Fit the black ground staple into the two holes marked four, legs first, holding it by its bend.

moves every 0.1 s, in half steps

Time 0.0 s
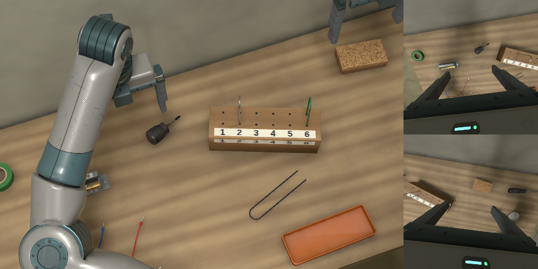C565 R572787438500600500595500532128e646756418 L455791392500600500595500533128e434761318

R499498497 L499500497
R499496497 L499496497
R499488497e498490499 L499488497e501488503
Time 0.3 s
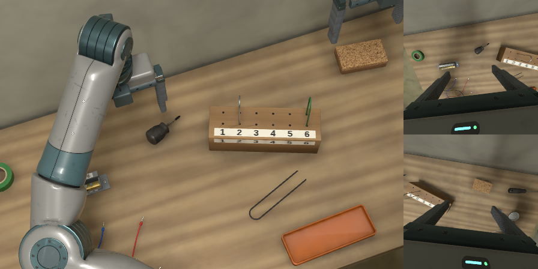C565 R572787438500600500595500532128e646756418 L455791392500600500595500533128e434761318

R499474497e498476499 L499474497e501476503
R500460496e498462499 L499460497e501462503
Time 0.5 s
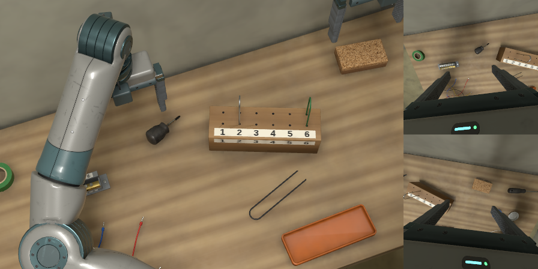C565 R572786438500600500595500532128e646755418 L455789392500600500595500533128e434759318

R500446496e496454499 L500448496e503454503
R500448496e496454500 L499448497e503454503
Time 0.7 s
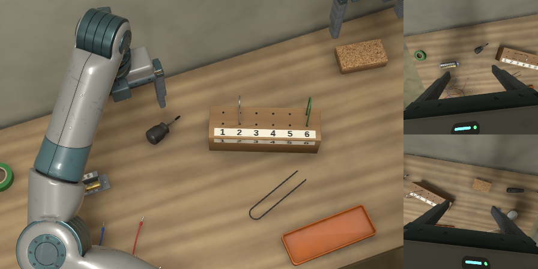C565 R572781438500600500595500532128e646751418 L455785392500600500595500533128e435755318

R497446497e496452500 L499448497e502454505
R497446497e497450501 L499448497e501452503
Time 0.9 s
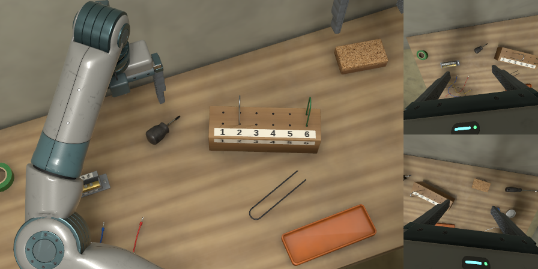C565 R572777438500600500595500532128e646747418 L455781392500600500595500533128e435751318

R496446499e497448501 L499448497e501448503
R499446497e500448500 L498448495e500446500
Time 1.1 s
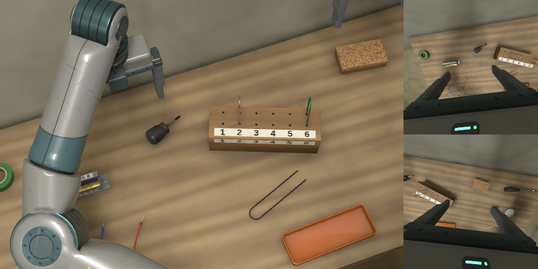C565 R572772438500600500595500532128e645742418 L455776392500600500595500533128e435746318

R499450497e500450500 L498450495e500450500
R499448497e500450500 L499448497e501450503
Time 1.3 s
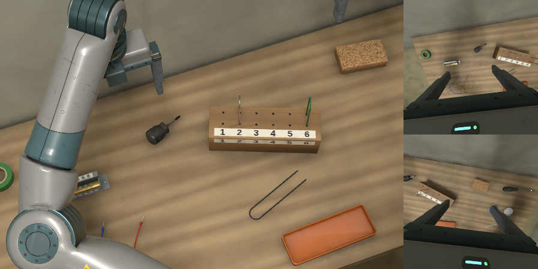C565 R572768438500600500595500532128e645737418 L455772392500600500595500533128e435742318

R499446497e498450499 L499448497e501450503
R499448497e498450499 L499448497e501450503
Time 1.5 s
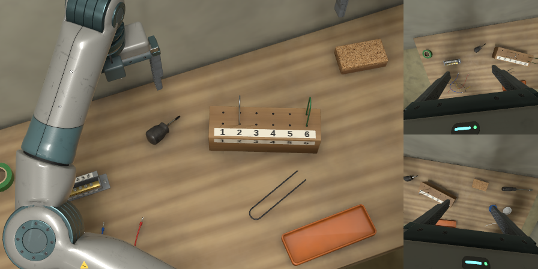C565 R572763438500600500595500532128e645733418 L455767392500600500595500533128e435737318

R500452496e498454499 L499452497e501454503
R500456496e499458502 L499458497e499458502
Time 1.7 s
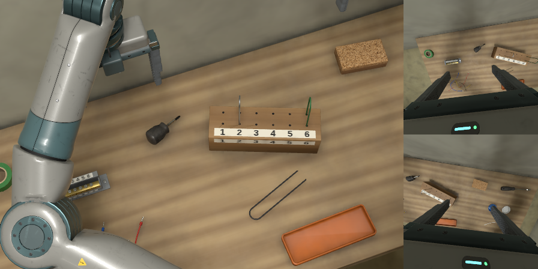C565 R572759438500600500595500532128e645729418 L455763392500600500595500533128e435733318

R499452497e499454502 L499454497e501454503
R499448497e497450501 L499450497e499450502
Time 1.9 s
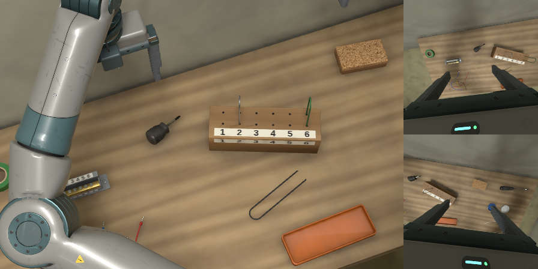C565 R572755438500600500595500532128e646725418 L455759392500600500595500533128e435729318

R497446497e498446499 L499446497e501446503
R498446495e498450499 L500448496e501448503
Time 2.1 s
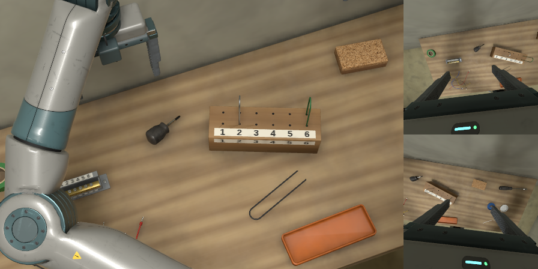C565 R572750438500600500595500532128e646720418 L455754392500600500595500533128e435725318

R497452497e498454499 L498452495e499452502
R499452497e499454502 L497452497e499454502
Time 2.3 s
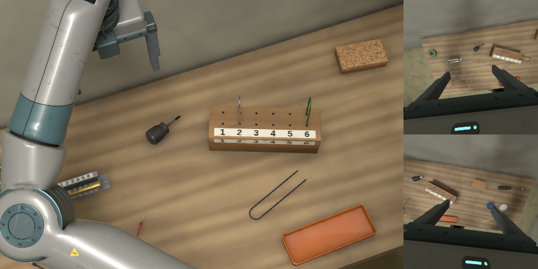C565 R572746438500600500595500532128e645716418 L455750392500600500595500533128e435720318

R499456497e501454503 L497458497e498454499
R499464497e501462503 L499466497e498460499
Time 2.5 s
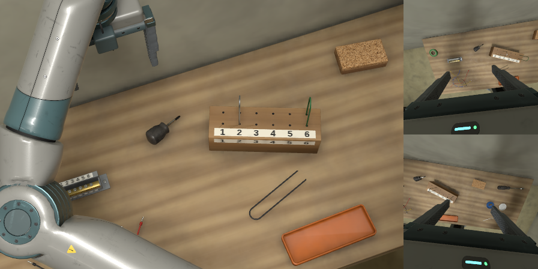C565 R572742438500600500595500532128e646712418 L455746392500600500595500533128e434716318

R499478497e502474501 L499480497
Re500492500 L499490497
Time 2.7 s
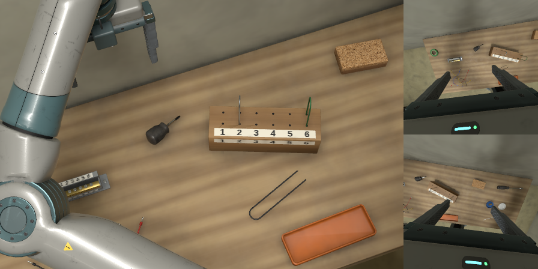C565 R572740438500600500595500532128e646709418 L455744392500600500595500533128e434713318

hold
hold
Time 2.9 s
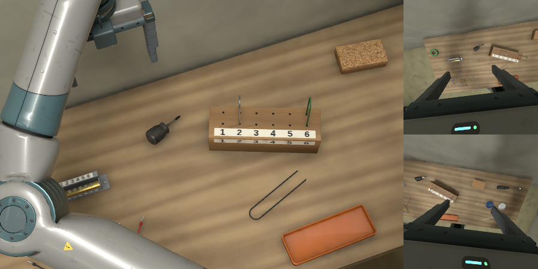C565 R572740438500600500595500532128e646709418 L455744392500600500595500533128e434713318

hold
hold
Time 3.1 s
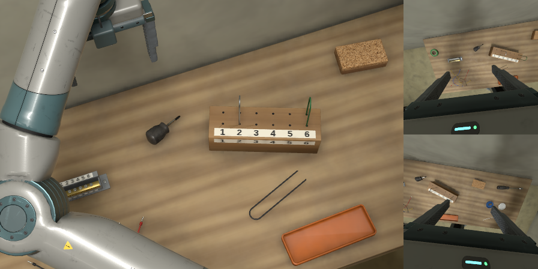C565 R572740438500600500595500532128e646709418 L455744392500600500595500533128e434713318

L513522488504504500489e492498482
L531548482510510497478e484494459
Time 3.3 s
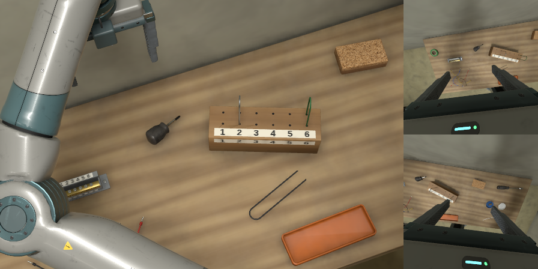C565 R572740438500600500595500532128e646709418 L455744392500600500595500532119e434713317

L552582471515520495500e474502436
R498498495 L565604465517526494488e469524430
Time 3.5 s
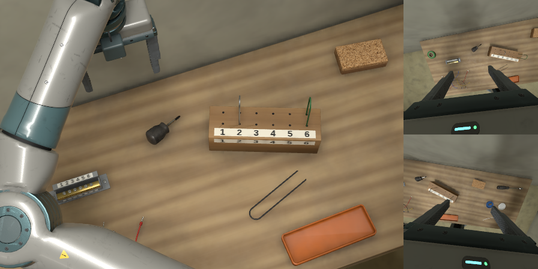C565 R572740438500600500595500532128e646709418 L459751390500600504596499528106e432713312

L576618461523532492500e469550432
L580624461523534492489e472560435
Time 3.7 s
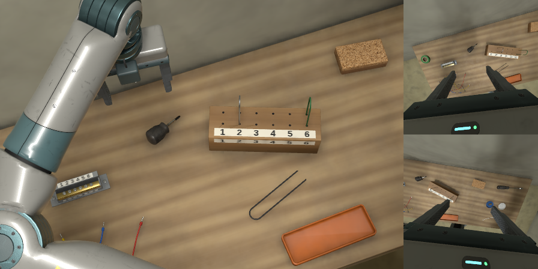C565 R572740438500600500595500532128e646709418 L466761387502600510598496519094e429716306

L582622461525536491500
L584622462525538491489
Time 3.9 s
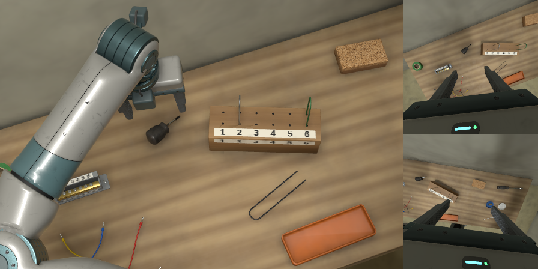C565 R572740438500600500595500532128e646709418 L473771384506599516599493508083e427721301

L584620462528540489500
L583618459528540489489
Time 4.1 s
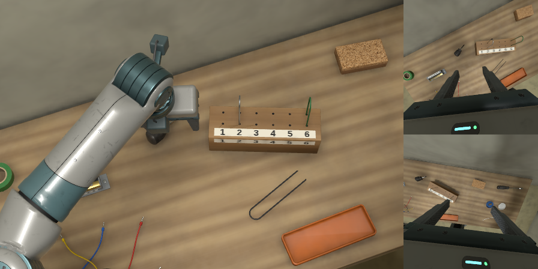C565 R572740438500600500595500532128e646709418 L480782381510597523599490496072e425727296

L583618459530540490500
L582616461530542490493
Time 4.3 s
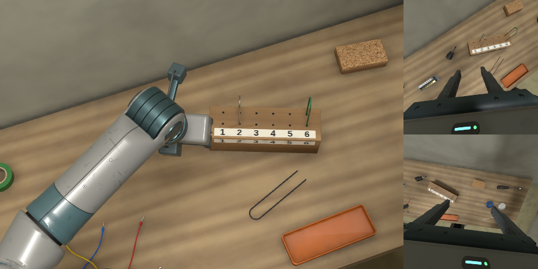C565 R572740438500600500595500532128e646709418 L487792378516594529598489484061e424733291

L582616461530542490500
L582614461530544488500e499554454
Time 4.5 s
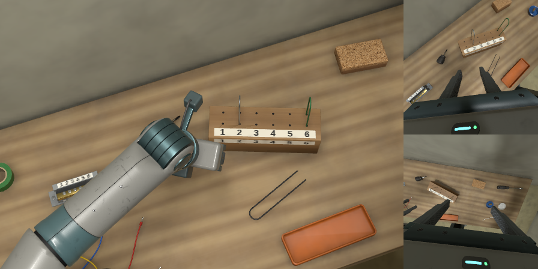C565 R572740438500600500595500532128e646709418 L494802375522591535595488471054e424738287

L582614461532544489500
L582612461532546489500
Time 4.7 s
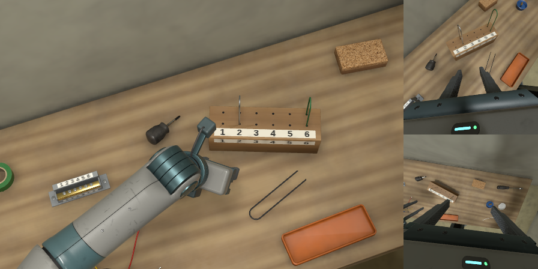C565 R572740438500600500595500532128e646709418 L501812372530587539590489458054e424743283

L580612461534546490500
L578608460534546490500
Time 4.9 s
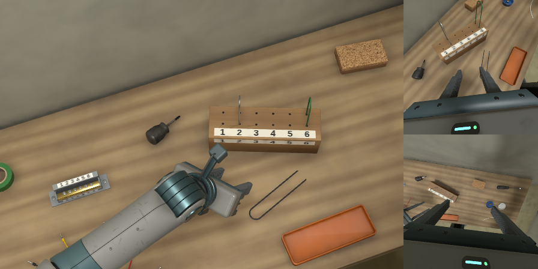C565 R572740438500600500595500532128e646709418 L508822369538582543583491445054e424748281

L570596463532542491500
L560580468527536491500
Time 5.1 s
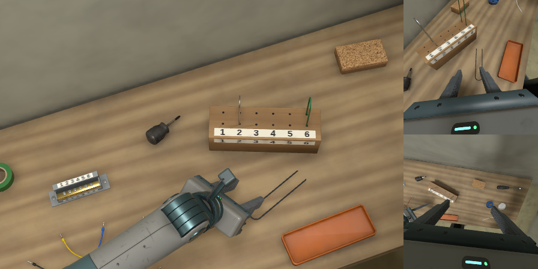C565 R572740438500600500595500532128e646709418 L514831366546577545575494434054e425753279

L542558476522528494500
L528540483515520495500
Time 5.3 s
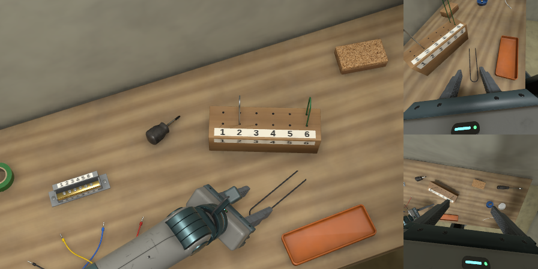C565 R572740438500600500595500532128e646709418 L519836364552573545568498427054e426757279

L513520490
hold
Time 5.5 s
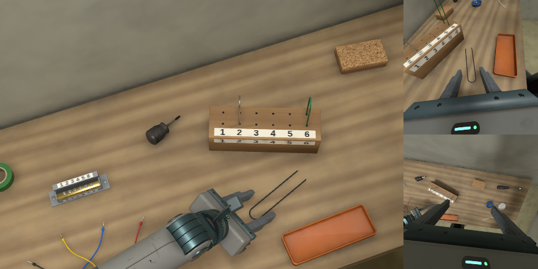C565 R572740438500600500595500532128e646709418 L521839363554571545565499424054e426758279

hold
L499500497
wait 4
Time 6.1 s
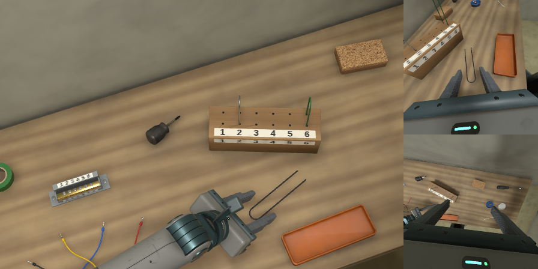C565 R572740438500600500595500532128e646709418 L521839363554571545564500423054e426758279

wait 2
L499502497
L497506497
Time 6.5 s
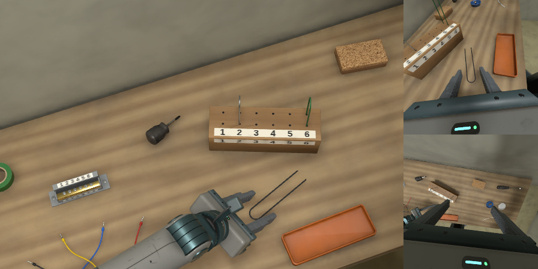C565 R572740438500600500595500532128e646709418 L521839362554571545564500423054e426758279

L496510499502500501500
L496514499
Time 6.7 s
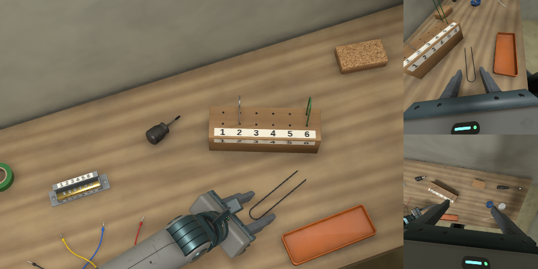C565 R572740438500600500595500532128e646709418 L520840363554571546564500423054e426759279

L498514499
L498514499
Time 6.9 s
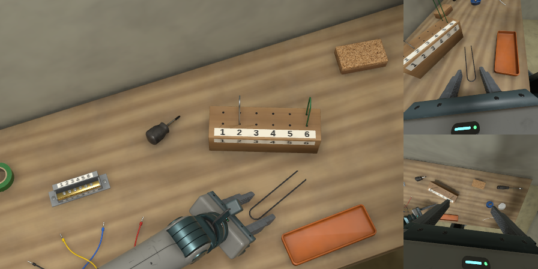C565 R572740438500600500595500532128e646709418 L520842363554570546564500423054e427760279

L499512497
L499512497
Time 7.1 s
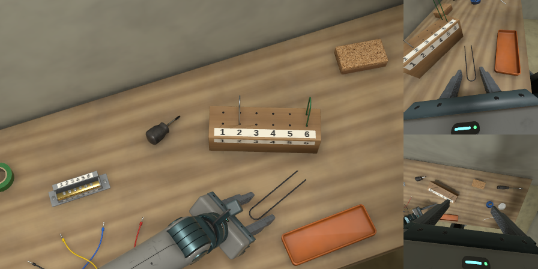C565 R572740438500600500595500532128e646709418 L520843363554570546564500423054e427760279

L499512497
L499512497
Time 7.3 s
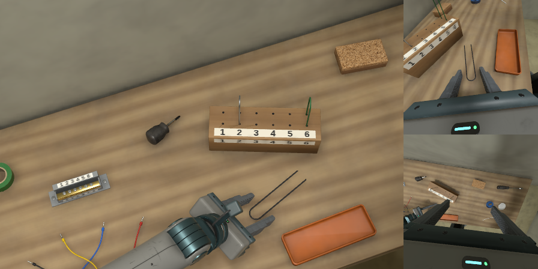C565 R572740438500600500595500532128e646709418 L520843363554570546564500423054e427761279

L499514497500500500480
L499500497
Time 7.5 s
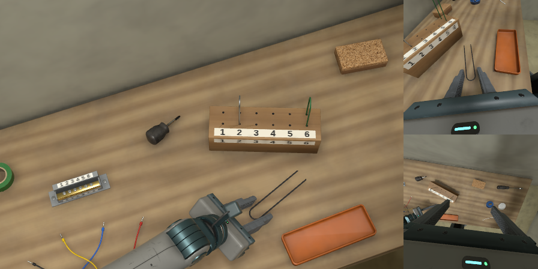C565 R572740438500600500595500532128e646709418 L520843362555570546564500423035e427760279

hold
hold
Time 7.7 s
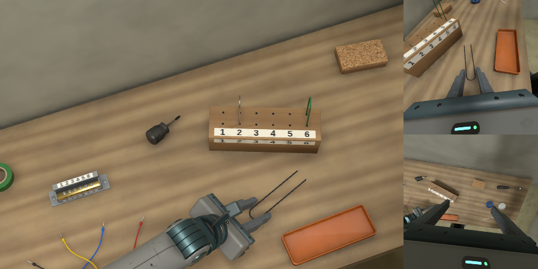C565 R572740438500600500595500532128e646709418 L520843362554570546564500423034e427760279

hold
hold
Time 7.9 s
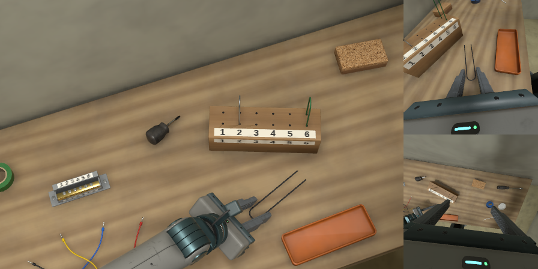C565 R572740438500600500595500532128e646709418 L520843362554571546564500423034e427761279

hold
hold
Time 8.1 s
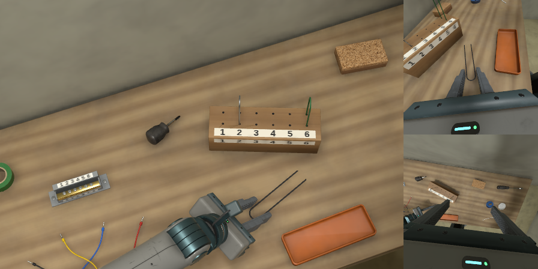C565 R572740438500600500595500532128e646709418 L520843362554571546564500423034e427761279

L500500500500500500491
hold
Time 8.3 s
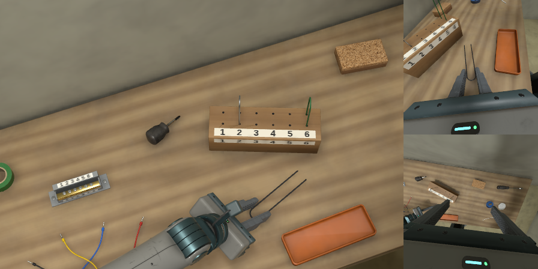C565 R572740438500600500595500532128e646709418 L520843363554571546564500423029e427761279

hold
hold
L499500497500500500495
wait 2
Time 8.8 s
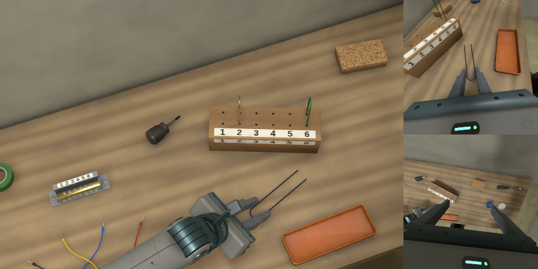C565 R572740438500600500595500532128e646709418 L520843363554571546564500423029e427761280

L498478495500498500500
L498450495496494499500
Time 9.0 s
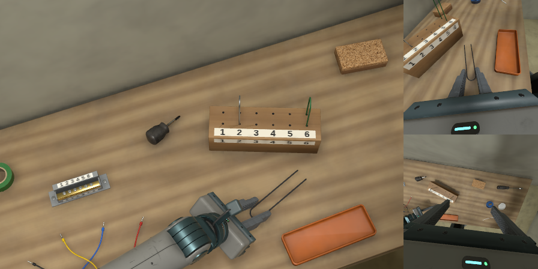C565 R572740438500600500595500532128e646709418 L520842363554571546565500424029e427760279

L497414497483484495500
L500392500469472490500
